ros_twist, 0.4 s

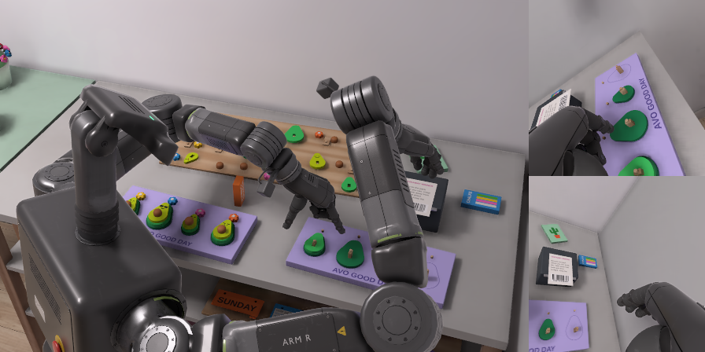R 519 -178 328, 0 0 -100, 100 0 0, 96, tips 15 -12 123, 21 106 124, 4 106 125, -13 107 122, -28 104 102. L 495 10 84, 0 0 -100, -73 68 0, 71, tips 15 12 123, 15 -104 124, 6 -43 75, -10 -40 66, -21 -39 60. Base. Camera -122 -769 1034, 42 65 -63, 83 -56 -3

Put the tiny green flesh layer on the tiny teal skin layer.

right_twist: {linear: {x: 0.000, y: 0.000, z: 0.000}, angular: {x: 0.00, y: 0.00, z: 0.00}}
right_gripper: {position: 0.096}
right_thumb: {thumb_x: 0.000, thumb_y: 0.000, thumb_z: 0.000}
right_index: {index_x: 0.000, index_y: 0.000, index_z: 0.000}
right_middle: {middle_x: 0.000, middle_y: 0.000, middle_z: 0.000}
right_ring: {ring_x: 0.000, ring_y: 0.000, ring_z: 0.000}
right_little: {little_x: 0.000, little_y: 0.000, little_z: 0.000}
left_twist: {linear: {x: 0.078, y: 0.048, z: 0.000}, angular: {x: 0.00, y: 0.00, z: 0.09}}
left_gripper: {position: 0.049}
left_thumb: {thumb_x: 0.000, thumb_y: -0.037, thumb_z: 0.003}
left_index: {index_x: -0.002, index_y: 0.042, index_z: -0.003}
left_middle: {middle_x: 0.000, middle_y: 0.000, middle_z: 0.000}
left_ring: {ring_x: 0.000, ring_y: 0.000, ring_z: 0.000}
left_little: {little_x: 0.000, little_y: 0.000, little_z: 0.000}
cmd_vel: {linear: {x: 0.000, y: 0.000}, angular: {z: 0.000}}
